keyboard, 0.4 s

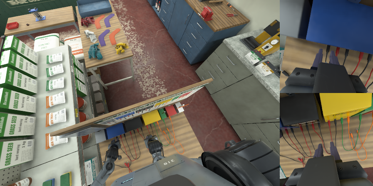R 76 842 -65, -6 98 17, 94 0 33, 26. L -221 971 -99, -13 93 34, 93 0 36, 26. Base. Camera 1060, 0 93 36, 100 0 0

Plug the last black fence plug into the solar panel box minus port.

L> a27 r19 s56 q14
